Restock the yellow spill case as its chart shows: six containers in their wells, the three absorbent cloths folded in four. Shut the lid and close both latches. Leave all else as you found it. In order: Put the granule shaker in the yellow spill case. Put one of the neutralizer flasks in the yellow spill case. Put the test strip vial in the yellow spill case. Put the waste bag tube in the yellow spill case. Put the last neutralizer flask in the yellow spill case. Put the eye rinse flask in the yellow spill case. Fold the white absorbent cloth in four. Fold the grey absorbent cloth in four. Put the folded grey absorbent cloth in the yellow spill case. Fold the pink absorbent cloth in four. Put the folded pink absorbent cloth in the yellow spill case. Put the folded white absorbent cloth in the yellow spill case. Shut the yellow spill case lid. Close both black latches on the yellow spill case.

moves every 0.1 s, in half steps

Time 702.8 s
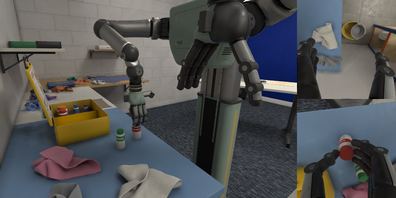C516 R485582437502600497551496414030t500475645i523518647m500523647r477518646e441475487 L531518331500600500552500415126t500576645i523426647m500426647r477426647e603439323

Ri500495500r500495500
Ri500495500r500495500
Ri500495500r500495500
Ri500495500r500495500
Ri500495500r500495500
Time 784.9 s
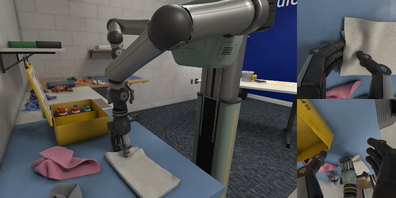C516 R464563456503598479599500515089t500446645i523553647m500553647r477553647e447464538 L472599402502600498555497417029t500531645i523488647m500484647r477485647e513488357

L502506501i500506500m500506500r500505500
Li500506500m500506500r500505500
Li500507499m500506500r500505500
L502504501i500507499m500506500r500506500
Lm500506500r500506500
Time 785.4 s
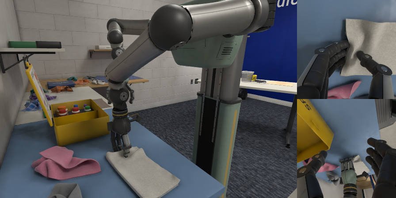C516 R464563456503598479599500515089t500446645i523553647m500553647r477553647e447464538 L472599402502600498555497417021t500532645i523497647m500493647r477492647e512488357

Lm500506500r500506500
Lm500506500r500506500
L504506501t500493499i500503499m500504498r500504498
Lt500484496i500508497m500507496r500507496
L502504501t500476493i500511495m500510494r500509495
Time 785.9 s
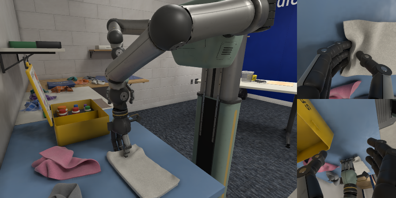C516 R464563456503598479599500515089t500446645i523553647m500553647r477553647e447464538 L472599402502600498555497417011t500528644i523502646m500500646r477500645e513488357

Lr500508496
L502504501t500482494m500509496
Lt500482494r500505498
hold
Lm500510496
hold
hold
L502506501
hold
L502504501
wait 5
L502506501
hold
hold
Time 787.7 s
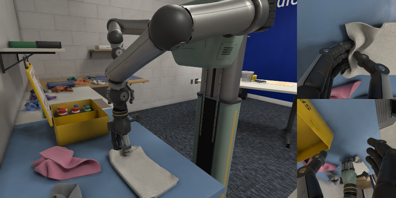C516 R464563456503598479599500515089t500446645i523553647m500553647r477553647e447464538 L472599402502600498555498417006t500524644i523505644m500500646r477506643e513488357

L502504501
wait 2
L504494499
L504486499502500501500
L506476499503500503500t500483494r500504498
L507466494503500503500m500511495
